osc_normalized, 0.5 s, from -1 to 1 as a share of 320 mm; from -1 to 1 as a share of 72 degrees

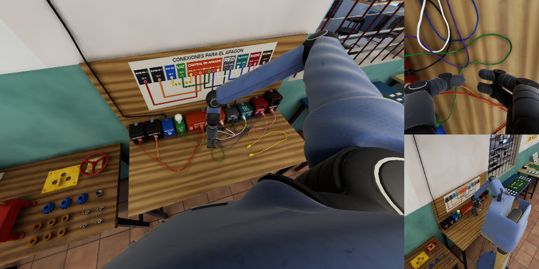R 582 -258 79, 0 1 -100, -95 32 1, 24, tips 0 -24 159, 15 23 160, -15 23 160. Base. Head -20 54. Camera 126 -32 876, 55 -20 -81, -34 -94 0

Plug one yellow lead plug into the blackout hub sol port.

[-0.127, -0.404, 0.000, -0.001, -0.007, 0.243, 0.68, 0.000, 0.000, 0.000, 0.000, 0.000, 0.000, 0.000, 0.000, 0.000, 0.000, 0.000, 0.000, 0.000, 0.000]
